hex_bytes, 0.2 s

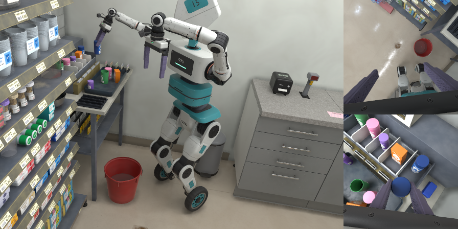R -484 711 2218, -40 89 -20, -43 1 90, 47. L -25 571 1444, 0 100 0, -62 0 78, 128. Base. Camera 952, 6 49 87, 99 -12 0

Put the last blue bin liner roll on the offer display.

9698F08457527FD953AC2800800800800800800000800800800
